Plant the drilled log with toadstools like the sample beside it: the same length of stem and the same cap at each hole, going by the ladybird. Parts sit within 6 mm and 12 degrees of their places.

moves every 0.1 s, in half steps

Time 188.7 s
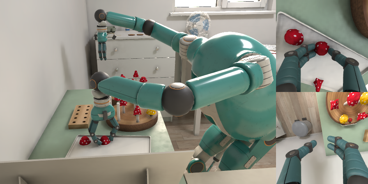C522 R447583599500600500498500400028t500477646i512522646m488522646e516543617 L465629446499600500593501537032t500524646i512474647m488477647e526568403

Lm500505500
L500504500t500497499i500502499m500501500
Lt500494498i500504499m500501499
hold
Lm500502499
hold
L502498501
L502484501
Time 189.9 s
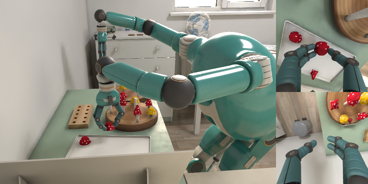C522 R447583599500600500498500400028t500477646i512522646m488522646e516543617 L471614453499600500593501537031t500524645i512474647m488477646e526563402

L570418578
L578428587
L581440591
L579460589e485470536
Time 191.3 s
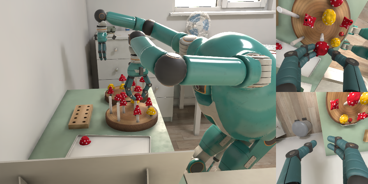C522 R447583599500600500498500400028t500477646i512522646m488522646e516543617 L498598484499600500593500537031t500524645i512474647m488477646e522549413

L495500511
L495500511
L496500509
L496500509
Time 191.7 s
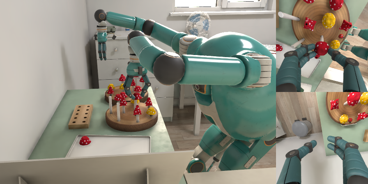C522 R447583599500600500498500400028t500477646i512522646m488522646e516543617 L497598486499600500593500537031t500524645i512474647m488477646e521549415

L496502509
L496502509
L496502509
L496504509
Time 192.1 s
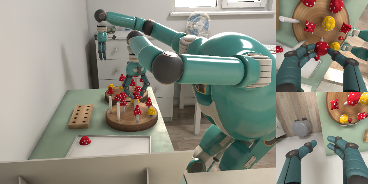C522 R447583599500600500498500400028t500477646i512522646m488522646e516543617 L496599488499600500593501537031t500524645i512474647m488477646e520549417

L497508508
L499510504
L500510500
L500512500
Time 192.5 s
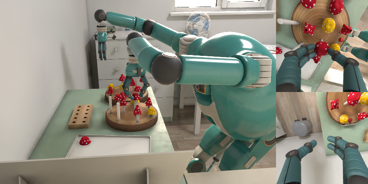C522 R447583599500600500498500400028t500477646i512522646m488522646e516543617 L496600489499600500593501537031t500524645i512474647m488477646e520550418

L500512500
L500512500
L500512500
L500512500
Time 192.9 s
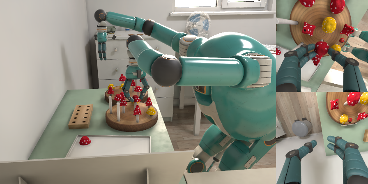C522 R447583599500600500498500400028t500477646i512522646m488522646e516543617 L496603489499600500593501537031t500524645i512474647m488477646e520552418

L500510500
L500510500
L500510500
hold
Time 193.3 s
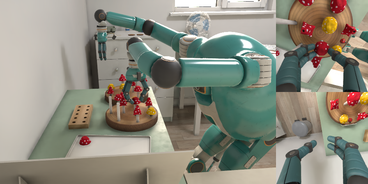C522 R447583599500600500498500400028t500477646i512522646m488522646e516543617 L496605489499600500593501537031t500524645i512474647m488477646e520553418

L500500500
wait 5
Lt500496499i500505499m500503499
Lt500498500i500502500m500501500
Lt500501500i500499500m500499500
Lt500502500i500498500m500498500
Lt500503500i500497500m500497500
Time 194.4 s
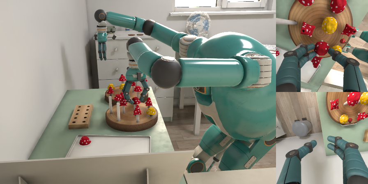C522 R447583599500600500498500400028t500477646i512522646m488522646e516543617 L496605489499600500593501537034t500525646i512473647m488476646e520553418

Lt500504500i500496500m500496500
Lt500509500i500492500m500491500
Lt500509500m500490500
Lt500507500
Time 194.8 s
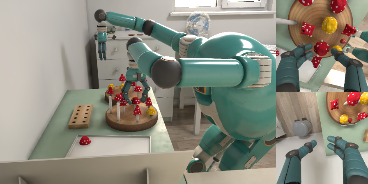C522 R447583599500600500498500400028t500477646i512522646m488522646e516543617 L496605489499600500593501537050t500534646i512466647m488467646e520553418

hold
hold
L500488500
L498472499
L481460485500496500500
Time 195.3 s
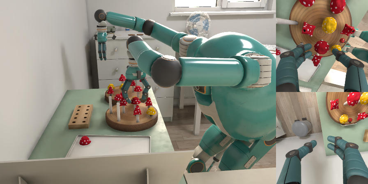C522 R447583599500600500498500400028t500477646i512522646m488522646e516543617 L495603489499600500593501537054t500536646i512465647m488465646e520552418

L456456462500490500500
L427466437500482500500
L407484420501472498500
L397506413501466498500
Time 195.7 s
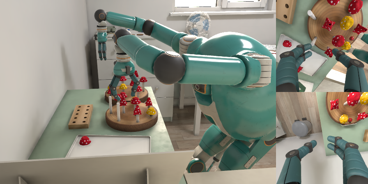C522 R447583599500600500498500400028t500477646i512522646m488522646e516543617 L481596477500600500587500549054t500536646i512465647m488465646e521549415

L394522411500462500500
L397536413499464502500
L402550417499466502500
L409562424499470502500
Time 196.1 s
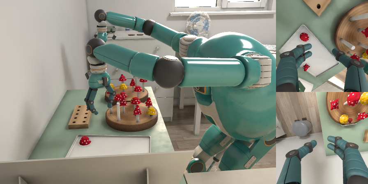C522 R447583599500600500498500400028t500477646i512522646m488522646e516543617 L459603458501600501571499570054t500536646i512465647m488465646e520552416

L418574433499478502500
L437568451500486503500
L460550470499492502500
L482528487
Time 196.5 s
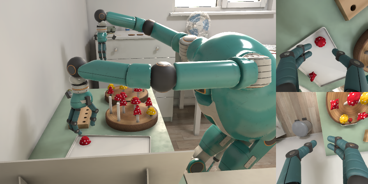C522 R447583599500600500498500400028t500477646i512522646m488522646e516543617 L446617446501600500562499578054t500536646i512465647m488465646e517559425

L492512497
hold
hold
hold
hold
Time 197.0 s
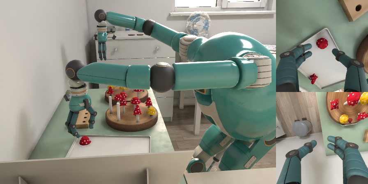C522 R447583599500600500498500400028t500477646i512522646m488522646e516543617 L445618446501600500562500578054t500536646i512465647m488465646e517560427

L500518500500500503500t500495500i500505500m500505500
L500536500
L500546500t500495500i500505500
L500544503t500495500i500506500m500505500
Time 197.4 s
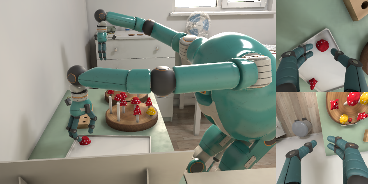C522 R447583599500600500498500400028t500477646i512522646m488522646e516543617 L445624446499600500562500578046t500532646i512469647m488469646e518563425

L499534502t500495500i500506500
L500520500t500495500i500506500m500505500
L500508500t500494500i500506500m500504500
Lt500495500i500506500m500504500
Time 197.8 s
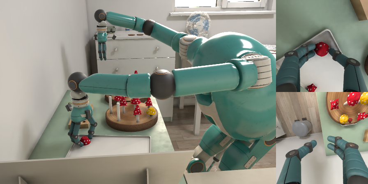C522 R447583599500600500498500400028t500477646i512522646m488522646e516543617 L445629446499600500562500578034t500526646i512475647m488474646e518565426

L500502500t500499500i500501500m500504501
Lm500504500
Lm500501500
Lt500494498i500504499m500501499
Li500505499m500501499
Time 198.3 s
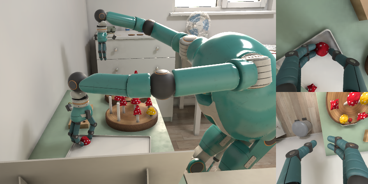C522 R447583599500600500498500400028t500477646i512522646m488522646e516543617 L445629446499600500562500578032t500525646i512476647m488476647e518565426

hold
L502498501t500495499m500503499
L502484504
L504464508
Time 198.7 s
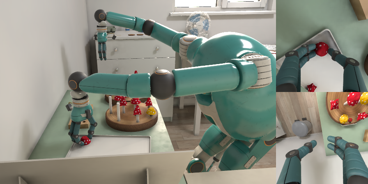C522 R447583599500600500498500400028t500477646i512522646m488522646e516543617 L446628446499600500562500578031t500524645i512476647m488476646e518565425

L517436531
L535420558
L548414582
L555420592
